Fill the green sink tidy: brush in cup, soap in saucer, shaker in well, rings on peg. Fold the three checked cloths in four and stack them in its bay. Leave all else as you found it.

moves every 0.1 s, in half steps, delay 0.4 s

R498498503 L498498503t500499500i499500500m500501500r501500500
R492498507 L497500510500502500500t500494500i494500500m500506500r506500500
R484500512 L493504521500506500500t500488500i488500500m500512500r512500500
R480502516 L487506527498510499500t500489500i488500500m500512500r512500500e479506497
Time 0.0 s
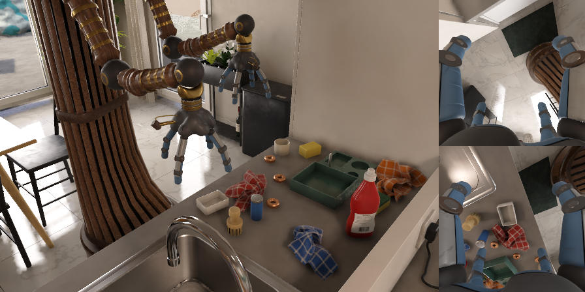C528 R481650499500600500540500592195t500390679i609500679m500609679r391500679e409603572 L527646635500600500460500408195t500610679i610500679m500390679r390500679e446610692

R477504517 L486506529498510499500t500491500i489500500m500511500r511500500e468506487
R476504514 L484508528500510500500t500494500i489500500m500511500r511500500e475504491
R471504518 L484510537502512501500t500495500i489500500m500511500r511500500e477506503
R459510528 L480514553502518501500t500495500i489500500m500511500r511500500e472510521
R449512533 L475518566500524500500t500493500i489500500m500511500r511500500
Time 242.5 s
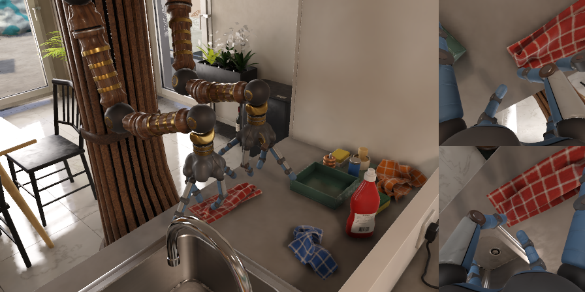C528 R489679485501600500580499440035t500473679i646500658m500528679r358500661e412636552 L531677528499600500436500423037t500528679i645500659m500472679r354500657e467624609

R495498504r499500498 L506498501498532499500
L508498502500532500500
Rr499500499 L506498501500534500500
Rr495500496 L499498497499534502500
Rr495500496 L494500494499532502500e502496492
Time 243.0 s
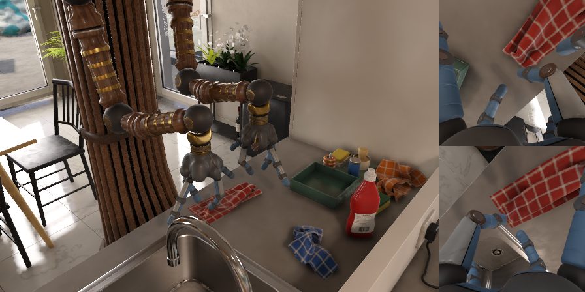C528 R487679485501600500579499439035t500473679i646500658m500528679r354500658e411636552 L533677528500600500414500448037t500528679i644500659m500472679r354500657e470624610

R500498504r498500498 L490500492500532500500e499496493
L489500491498532499500e503496495
Rr499500499 L490502492498532499500
R500498504 L492502493500534500500
L492502493500534500500
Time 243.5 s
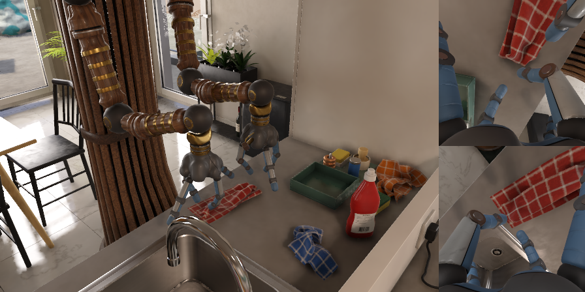C528 R487679485501600500579499439035t500473679i646500658m500528679r354500658e411637552 L533677527500600500402500479037t500528679i644500659m500472679r354500657e471624609

R500498504 L490500492500532500500
L490500492500532500500
L491500491500532500500
L490502492499532502500
R500500504 L490502492497532501500
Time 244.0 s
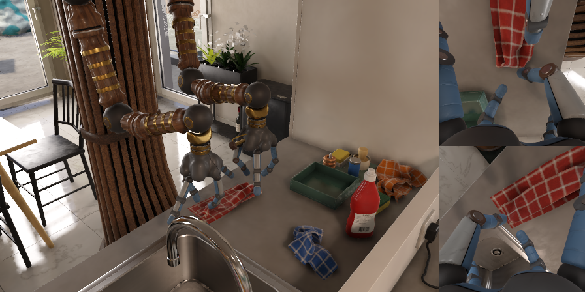C528 R487679486501600500579499439035t500473679i646500658m500528679r355500659e411636553 L530678524500600500400500509037t500528679i644500659m500472679r354500657e472624609

L492502493498532499500
R500500504 L492500493500534500500
R500512504 L490500492500534500500
R499526502 L490504492500530500500
R499530502 L495514497500518500500
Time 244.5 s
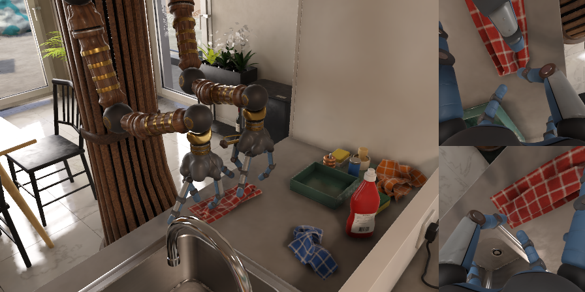C528 R487679486501600500579499439035t500473679i646500658m500528679r355500659e411636553 L528679521500600500408500540037t500528679i644500659m500472679r354500657e473623609

R498528503 L499524502
R500522504 L500530504
R501512503 L500530504
R501508503 L499520502
R499508502 L499512502
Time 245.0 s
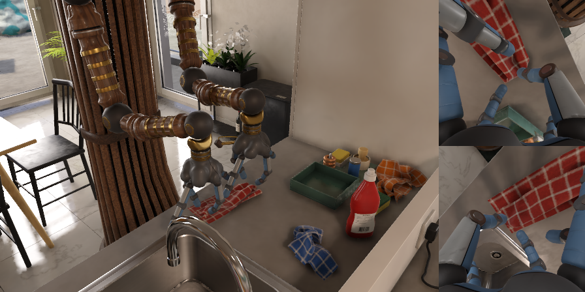C528 R487685486501600500579500439035t500473679i646500658m500528679r355500659e410637553 L526681518500600501421500561037t500528679i644500659m500472679r354500657e475623608

R498506503 L498508503
L500508504
L501504503
hold
hold
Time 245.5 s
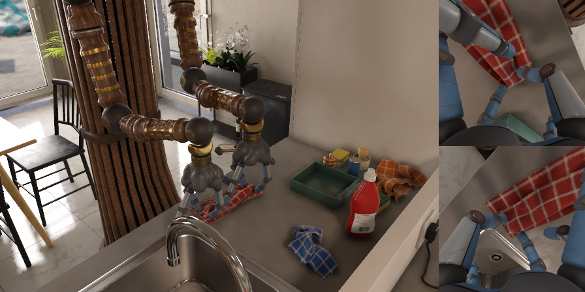C528 R487689486501600500579499439035t500473679i646500658m500528679r355500659e409637554 L526688519500600501421500561037t500528679i644500659m500472679r354500657e475623609

hold
Rt500506500m500494500r499500499 L498500503t500495500m500506500
Rm500489500 Lt500489500m500511500
Rt500506500m500493500 Lt500497499i501500499m500505498r501500501
Rt500506500m500494500 Lt500491495i498500501m500515492r505500504
Rt500504498i499500501m500495497 Lt500484491i495500504m500524486r507500506
Rt500510495i495500504m500486493r501500501 Lt500481490i493500506m500526484r508500506
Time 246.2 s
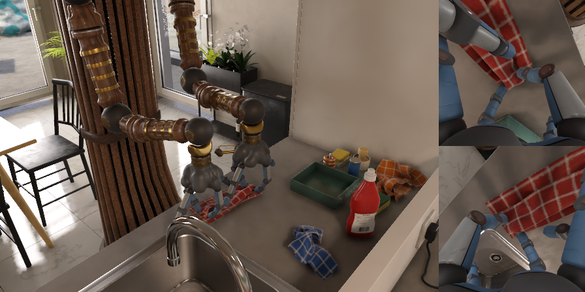C528 R487689486501600500579499439027t500477679i646500658m500524679r356500659e409637554 L526689519500600500421500561027t500523679i644500659m500476679r354500657e475623610

Rt500502499i499500500m500496498r498500498 Lt500487494i494500505m500517490r508500506
Rt500505498i497500502m500493497r501500500 Li495500504r508500506
Rt500507496i494500505m500490494r504500503 Li495500503r508500505
Rt500510495i493500506m500487492r507500506 Lt500489493m499515490r508500505
Rt500506497i492500506m500491495r506500505 Li498500501m499516490r508500505
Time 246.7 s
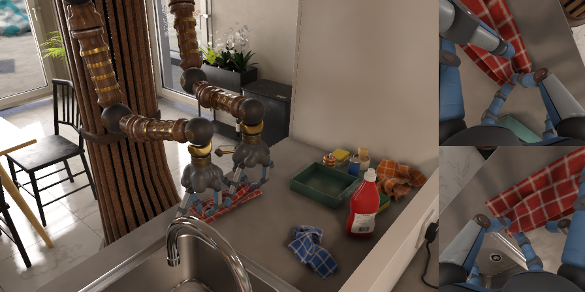C528 R487689486501600500579499439006t500486676i643500660m500512675r357500660e409637554 L526689519500600500421500561000t500512674i636500666m501492671r362500664e475623610

Rt500504498i492500506m500493496r505500503 Lr508500505
Rt500503498i492500505m500495497r505500503 Lr509500505
Rt500502499i492500505m500497498 Lr508500504
Rt500501500i492500505m500499500r499500499 Lt500489493m499515490
Rt500505497i492500505m500493496r494500496 Lt500488493r504500502
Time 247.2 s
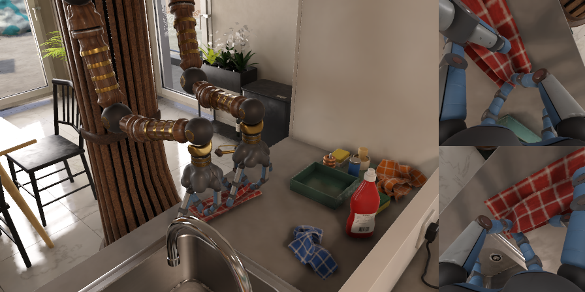C528 R487689486501600500579499439001t500488676i634500667m500509675r368500669e409637554 L526689519500600500421500561000t500512675i625500674m501492672r375500672e475623610

Rt500511493m500484489 Lm499516489r503500501
Rt500514491i495500502m500479486r494500496
Rt500514491i497500501
Ri496500501r497500498 Lt500487492
Ri497500502
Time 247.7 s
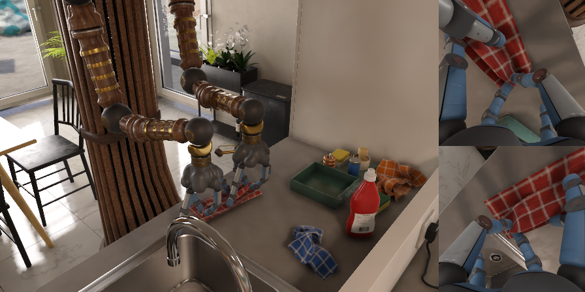C528 R487689486501600500579499439001t500489676i623500674m500509675r375500673e409637554 L526689519500600500421500561000t500512675i624500674m501493673r383500677e475623610

Ri497500501r497500498
Ri498500501
hold
hold
hold
hold
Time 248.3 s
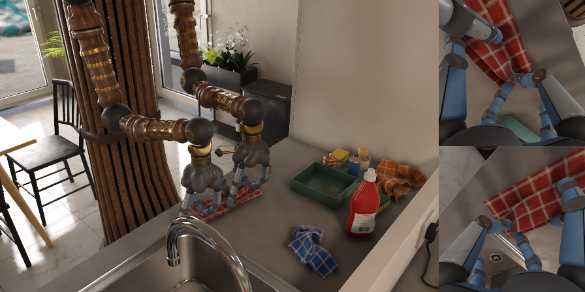C528 R487689486501600500579499439001t500489676i616500677m500509675r373500672e409637554 L526689519500600500421500561000t500512675i624500674m500493673r385500677e475623610

R503480499497498498500 L502480501497498498500
R505462498494498494500 L504462500494498494500
R507456499494498494500 L506456501492498493500
R507456499494498494500 L506458501494498494500
R508456498494498494500 L506458501494498494500
R508458498494498494500 L504458500495498493500
R508458498495498493500 L504460500495498493500
R509458496493498492500 L507458499494498494500
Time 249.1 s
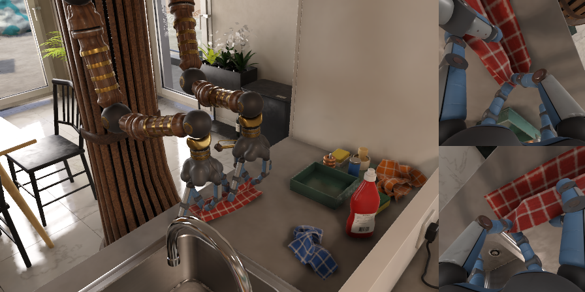C528 R488682485504600496580494441001t500489676i616500677m500509675r373500672e409637554 L527681518504600496420506560000t500512675i624500674m500493673r385500677e474625611

R518458487492498493500 L516460493492498493500
R530460480492496493500 L525460484492496493500
R534460476492496493500 L531460481492496493500
R534460476492498493500 L531462481493496492500e504486477
R534460476492498493500 L530462480493498492500
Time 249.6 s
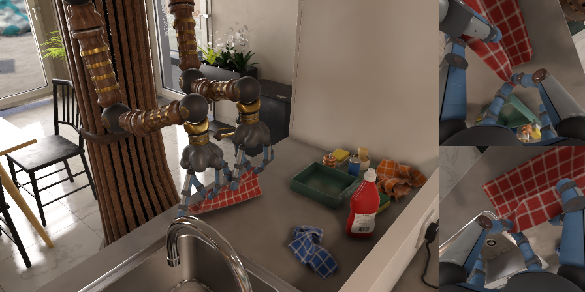C528 R491671483511599491580486442001t500489676i616500677m500509675r373500672e409637554 L529671517509599491419513558000t500512675i624500674m500493673r385500677e473625613

R534460476490496492500 L529460482492498493500
R533460477490496492500e530490487 L529460484490496492500
R533460477492498493500 L529460482490496492500
R533460477492498493500 L529460482492496493500
R533460475491496491500 L530462483493498492500
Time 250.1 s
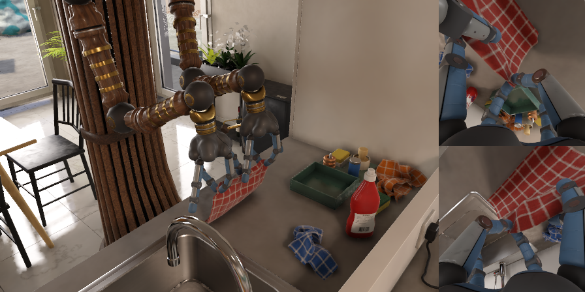C528 R501659475518597484581476446001t500489676i616500677m500509675r373500672e417634548 L538659510517597484419523554000t500512675i624500674m500493673r385500677e475622607

R533462475491496491500 L531462481491498491500
R534460476490498492500 L529460482490496492500
R533460477492498493500 L529460482490496492500
R532462479492496493500 L528464483492498493500
R518476487494498494500 L517478491496498495500
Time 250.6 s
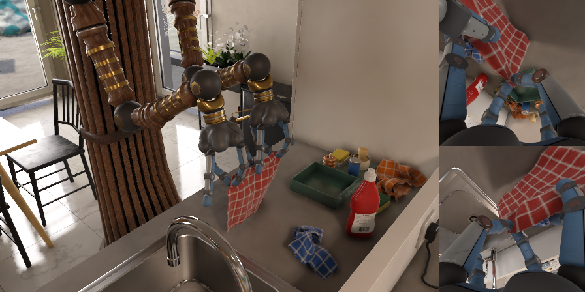C528 R510650468524594478581468451001t500489676i616500677m500509675r373500672e423632545 L546650505524595478419532550000t500512675i624500674m500493673r385500677e477619603

Rt500514491 L504490500
hold
hold
R500498504
hold
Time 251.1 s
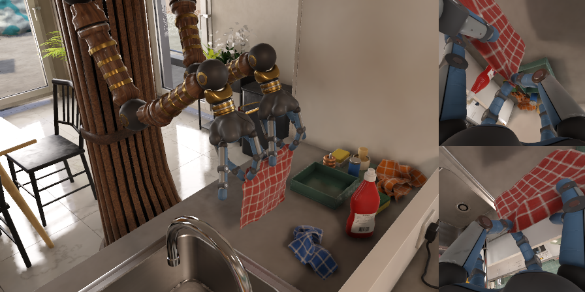C528 R519640461531591472580460455001t500489676i616500677m500509675r373500672e429628541 L554641499530591473420539545000t500512675i624500674m500493673r385500677e480616600

hold
hold
Rr498500499
hold
hold
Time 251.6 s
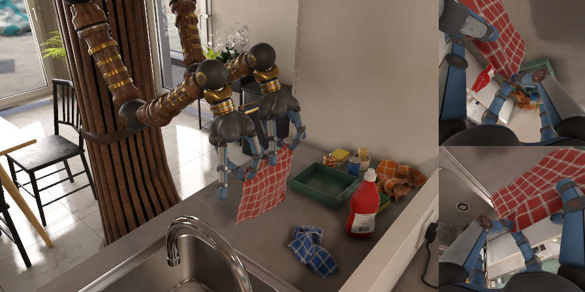C528 R519640461531591472580459455001t500489676i616500677m500509675r373500672e429628541 L554640499530591473420540545000t500512675i624500674m500493673r385500677e479616600

hold
hold
hold
hold
hold
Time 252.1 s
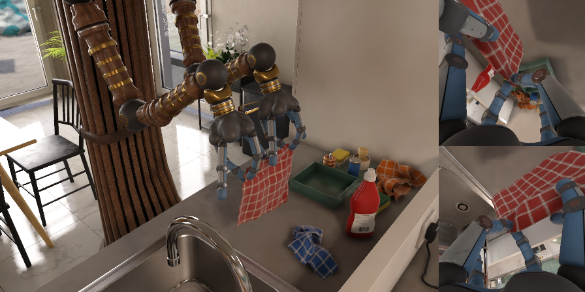C528 R519640461531591472580459455001t500489676i616500677m500509675r372500672e429628541 L554640500530591473420540545000t500512675i624500674m500493673r385500677e479616600

hold
hold
hold
hold
hold
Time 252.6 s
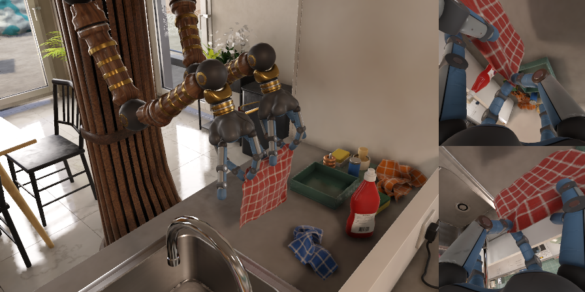C528 R519640461531591472580459455001t500489676i616500677m500509675r371500671e429628541 L554640499530591473420540545000t500512675i624500674m500493673r385500677e479616600

hold
hold
hold
hold
hold
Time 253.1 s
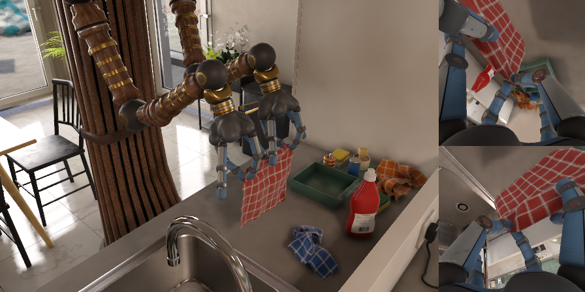C528 R519640461531591472580459455001t500489676i616500677m500509675r371500671e429628541 L554640499530591473420540545000t500512675i624500674m500493673r385500677e479616600

hold
hold
hold
hold
hold
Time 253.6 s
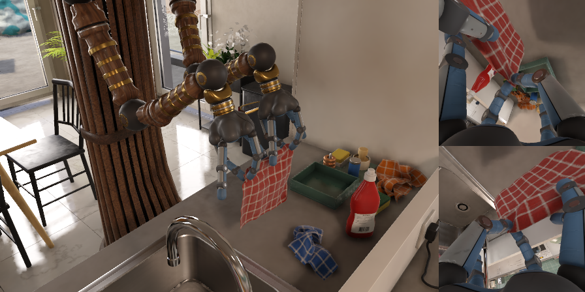C528 R519640461531591472580459455001t500489676i616500677m500509675r371500671e429628541 L554640499530591473420540545000t500512675i624500674m500493673r385500677e479616600

hold
R513516498501496503500 L510510499501498503500
R525534491501492507500 L522520494502494505500
R532542488501492507500 L528524491501492507500
R532540488502492505500 L527526492501492507500
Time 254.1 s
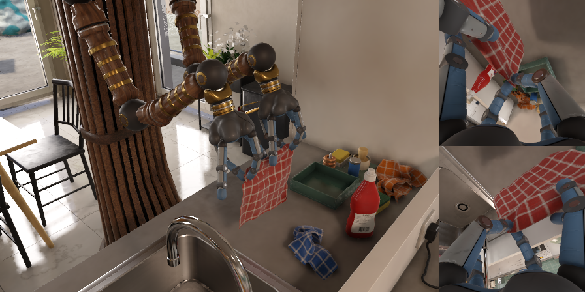C528 R519640461531591472580459455001t500489676i616500677m500509675r371500671e429628541 L554640499530591473420540545000t500512675i624500674m500493673r385500677e479616600

R528538491502492505500 L524522493501492507500
R524536493502492505500 L520522497502492505500
R507528504502496505500 L505522507502494505500
R488522516503498504500 L486522517503498504500
R481518522503500504500 L476520523503500504500
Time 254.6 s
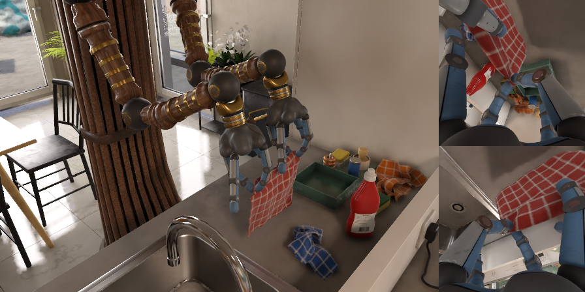C528 R525650458528593475584464460001t500489676i616500677m500509675r371500671e433626538 L559646497527593475416535541000t500512675i624500674m500493673r385500677e483612596

R478518522503500504500 L476520523503500504500
R479518521504500505500 L477522524504500505500
R480520519504500505500 L478524522504500505500
R482520520504500505500 L479522521504500505500
R481520522504500505500 L478522522504500505500
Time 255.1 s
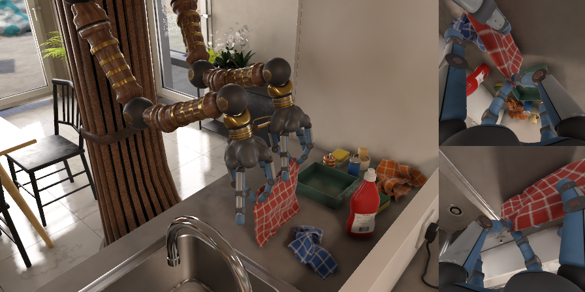C528 R526658460523595479587470462001t500489676i616500677m499509675r371500671e433626538 L559653499523595479412530538000t500512675i624500674m501493673r385500677e483612596

R481518522504500505500 L477522524504500505500
R479518521504500505500 L477522524504500505500
R479518521504500505500 L478522522504500505500
R482518520504500505500 L478522522504500505500
R481518522504500505500 L478520522503500506500
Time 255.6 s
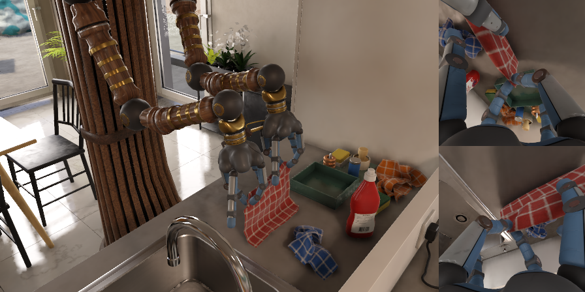C528 R520665465519597483589476461001t500489676i616500677m499509675r371500671e429628541 L552660505519597483411524539000t500512675i624500674m501493673r385500677e480617601

R478516522504500505500 L477520524505500507500
R478512522506500506500 L476520526506500506500
R479510521505500507500 L475518525504500505500
R479512521503500506500 L475518525506500506500e487506507
R478514522504500505500 L476518526506500506500e488504505
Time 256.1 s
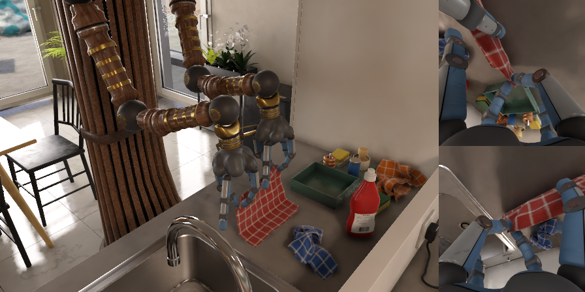C528 R514670470515598487590481460001t500489676i616500677m499509675r371500671e425631544 L546667511514598487410518540000t500512675i624500674m501493673r385500677e478620605

R478514522506500506500 L476516523503500506500
R479512521506500506500 L475518525505500507500
R479512521504500505500 L476520526506500506500
R479512521503500506500 L477518524504500505500
R478510522505500507500 L476514523504500505500
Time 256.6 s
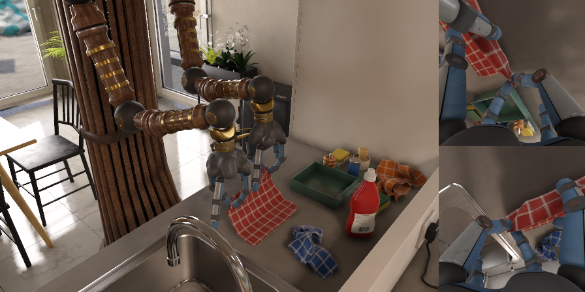C528 R509674475510599491590487459001t500489676i616500677m499509675r371500671e423632545 L540672517510599491410512541000t500512676i624500674m501493673r385500677e475623608

R477508524504500505500 L476512523504500505500
R478506522504500505500 L477512524504500505500
R478504522504500505500 L477512524504500505500
R478506522504500505500 L477512524504500505500
R479506521504500505500 L478510522504500505500
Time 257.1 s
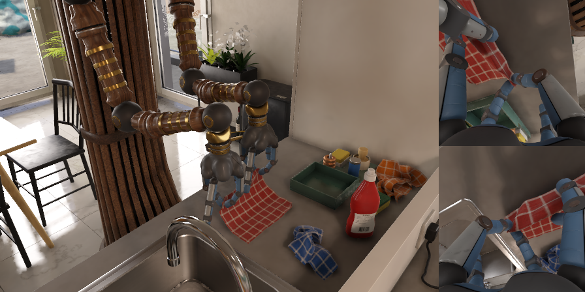C528 R503678481505600496591494459001t500489676i616500677m499509675r371500671e420633547 L533677523505600496409506541000t500512676i624500674m501493672r385500677e473625612

R488502514 L488504514503500504500
hold
hold
R499498502
hold
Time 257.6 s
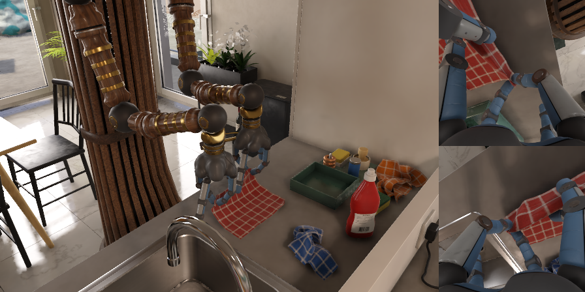C528 R497680486501600499591499458000t500489676i616500677m499509675r371500671e417635550 L526681529501600500409501541000t500512676i624500674m501493672r385500677e471628617

L498498503
hold
hold
hold
R502512501500502500500 L503510499500504500500
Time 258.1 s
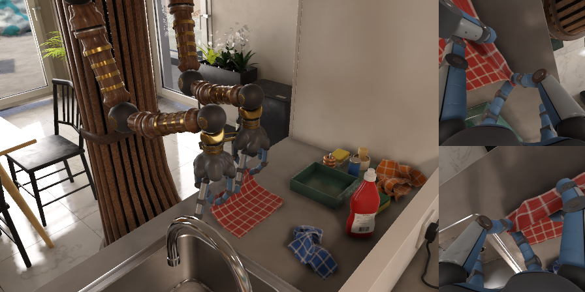C528 R496680487500600500591500458000t500489676i616500677m499509675r371500671e417635550 L526681529500600500409500541000t500512676i624500674m501493672r385500677e471628617

R505524498500506500500 L505522498500506500500
R507528499500506500500 L506524497500506500500
R505526498498506499500 L506522497498506499500
R502520501 L503516499498504499500
R501510503 L501510503
R501508503500500500500 L501508503
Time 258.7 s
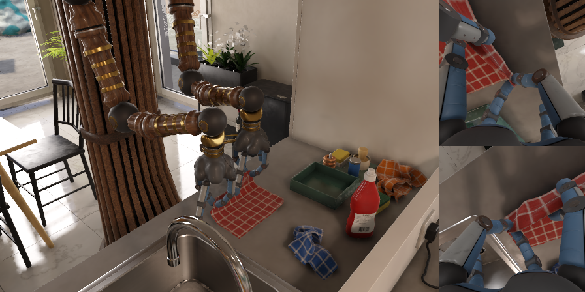C528 R497683487500600500590500456000t500489676i616500677m500509675r371500671e417635550 L526684529500600501410499544000t500512676i624500674m501493672r385500677e472628616

R499508502 L501508503
R499508502 L502508501
R499508502 L500508500
L499504502
hold
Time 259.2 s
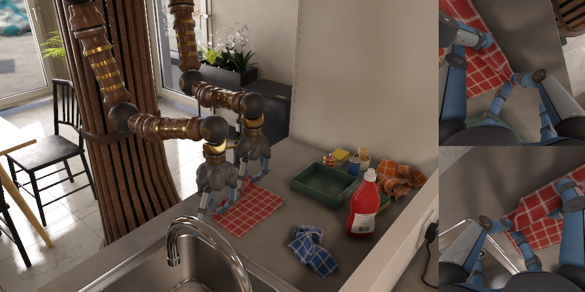C528 R498688486500600500589500454000t500489676i616500677m500509675r371500671e417635550 L527688528500600500411500546000t500512676i624500674m500493672r385500677e472628616

R501498503
hold
hold
hold
hold
L502500501
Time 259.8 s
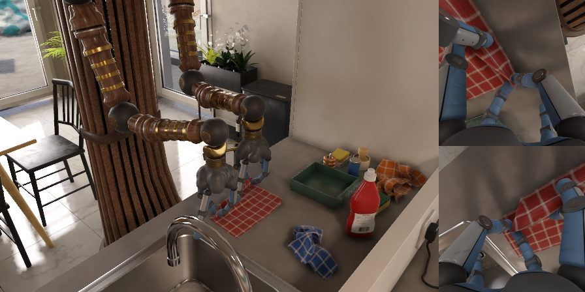C528 R498690486500600500589500454000t500489676i616500677m500509675r371500671e417635550 L528690528500600500411500546000t500512676i624500674m500493672r385500677e473628616

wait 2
L498498503
hold
R498498503
R498500503t500514491
R498500503m500481487 L500500504
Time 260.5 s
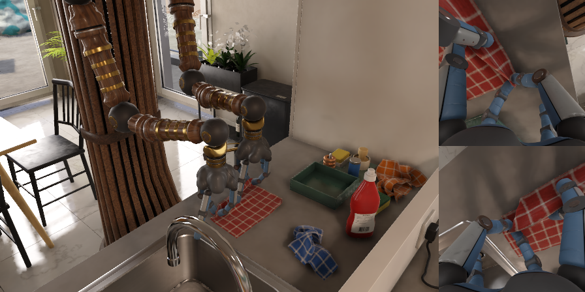C528 R498690486500600500589500454000t500489676i616500677m500509675r371500671e417635550 L528690527500600500411500546000t500512676i624500674m500493672r385500677e473627616

R498500503
R495500504t500512493i503500499m500483489r498500499 L498500503
R494500506t500506497i514500493m500493495r493500494 L495500504
R492500507t500496501i517500491m500506502r486500489 L493500508t500489493i505500497m500513492
R492500507t500493503i521500487m500510504r486500489 L495498509t500491495m500511494
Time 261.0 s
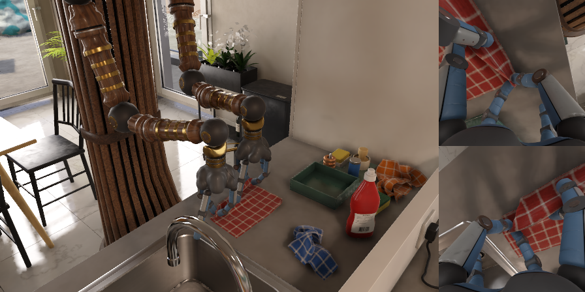C528 R498690486500600500589500454000t500489676i616500677m500509675r371500671e416635550 L528690528500600500411500546000t500512676i624500674m500493672r385500677e473627616

R493498508t500489503i516500489m501513504 L495498509t500492495i505500496m500509495r497500499
R494498506t500493502i512500491r492500493 L495500509t500497499i510500493m499501500r486500493
R494498506t500493501i506500494m500507501r495500496 L496500507t500505502i517500487m499491505r481500489
R492498507t500494500i504500496 L496498507t500507503m500487506r479500487
R492500507t500492500m500504500 L496498507t500510503i510500492m500485506r482500487
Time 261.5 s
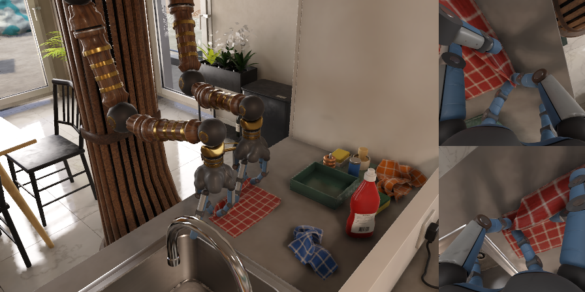C528 R496691487500600500589500454011t500484678i637500666m500515677r360500663e415635552 L527690529500600500411500546000t500513676i627500672m501493673r385500677e472628617

R493500508t500494500 L494500506t500506501i505500495m500491502r488500491
R493498508t500493500m500505500 L494500506t500504500i503500497m500493501r493500494
R493498508 L496500507t500503500i503500497m500494501
R494500506t500494500m500505500 L495500509t500503500i505500496m500493501
R494498506t500498501 L495500509
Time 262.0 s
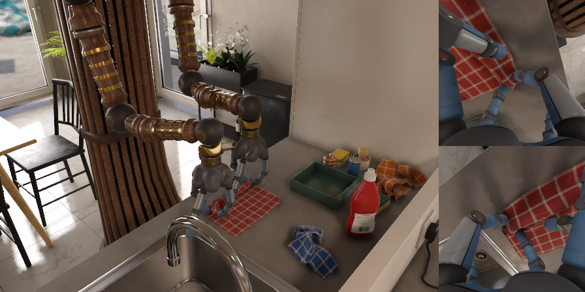C528 R494691488500600500589500454032t500473678i645500658m500525679r354500658e413636553 L526690530500600500411500546020t500521679i643500660m500481678r359500662e472629619

R492498507t500496501m500505500 L496500507t500502500i503500497m499493501
R492498507 L496500507
R494500506t500495500m500505500 L495500509t500503500m499494501
R494500506t500496500 L493500508m499495501
R492500507t500494500m500505500 L493500508t500503500m499495501
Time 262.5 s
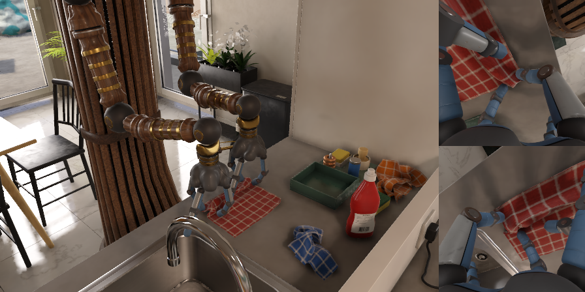C528 R492691489500600500589500454044t500467679i646500658m500531679r354500658e412636554 L524690531500600500411500546031t500525679i646500658m501474678r354500657e471630621

R492500507t500495500 L496500507m499496501
R493498508t500493501m500505500 L496500507t500503501m499495501
R493498508t500494501 L495500509t500502500
R493498508t500493501m500505500 L495502509t500503500m499496500
R492500507 L495502509
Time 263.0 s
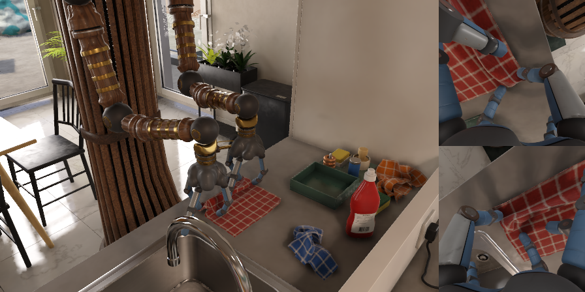C528 R490691490500600500589500454058t500460678i646500658m500538679r354500658e410637555 L523690532500600500411500546041t500529679i646500657m500468679r354500657e470631622

R493500505t500494500m500505500 L495500509t500503500m499497500
R494500506t500495500 L495500509
R493500508t500494500m500505500 L496500507t500503500m499497500
R491500509 L496500507
L496500507
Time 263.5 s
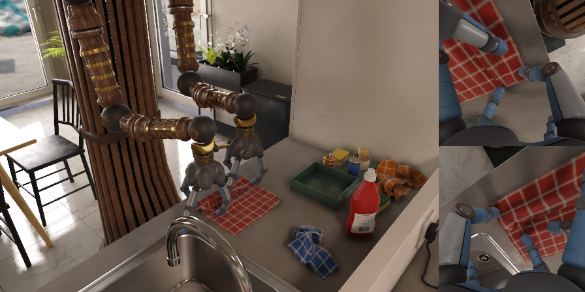C528 R488691492500600500589500454070t500453679i646500658m500543679r354500658e408638556 L522690534500600500411500546049t500532679i646500657m500464679r354500657e470631624

Lt500499500m500499500
Rt500502500i499500501m500495499r501500501 Lt500495498i497500502m500506498r502500502
Rt500508498i495500505m500488497r505500504 Lt500491496i493500506m500513495r507500506
Rt500513496i492500506m500481494r507500506 Lt500488495i492500506m500518493
Rt500512497i492500506r508500506 Lt500492497i492500506m500512496r508500506
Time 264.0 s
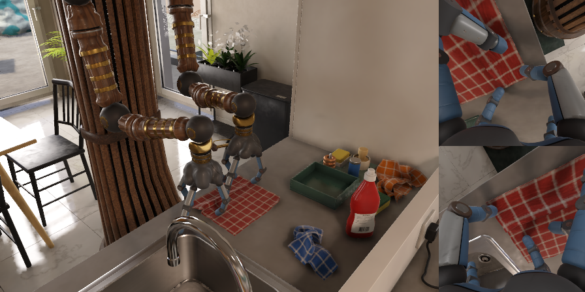C528 R487691493500600500589500454081t500448679i646500658m500549679r354500658e407638557 L521690535500600500411500546055t500535679i646500657m500461678r354500657e469632625

Rt500505499i492500506m500494498r508500506 Lt500498500i492500506m500504500r508500506
Rt500492503i508500494m500517505r494500495 Lt500502502i492500505m500497503r508500506
Rr491500493 Li492500505m500495503r508500505
Lt500502502i492500505m500495503r508500505
Rt500497501 Lt500502502i496500503m500496502r505500503
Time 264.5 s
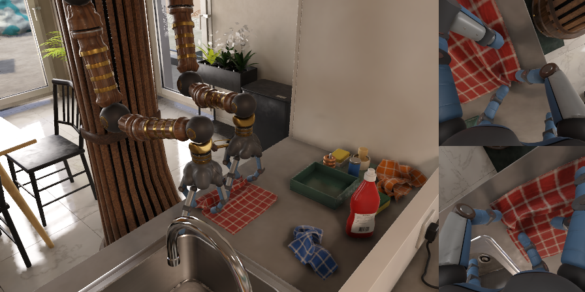C528 R487691493500600500589500454050t500461675i637500665m500531673r363500665e407638557 L521691535500600500411500546026t500523674i636500665m500477673r363500665e469632625

Rt500498501 Li501500500m500496502r500501500
Rt500498501 Lt500501501i505500497r495500497
Rt500498501 Li507500495r492500495
Li508500495r492500495
R498492503t500505500m500495500 L499490502t500501500i506500496r494500496
R499478502t500511500m500489500 L499476502t500502501i507500495m500499501r493500495
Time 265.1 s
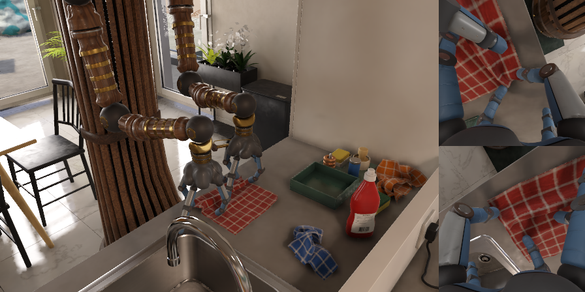C528 R487691493500600500589500454077t500452679i646500658m500548679r354500657e407638557 L521690535500600500411500546037t500527678i628500671m500471677r372500671e469632625

R499466502t500513500m500488500 L500466500t500504501i508500493r491500493
R501464503t500512500m500488500 L502464501i509500493m500499501r492500493
R503474499500502500500t500505498m500493498r501500501 L508472493500502500500
R508488493500506500500t500512495i497500503m500482493r504500503 L522488478500504500500
R511498488500506500500t500502500i500500499m500497500r500500499 L533498466500506500500r496500496
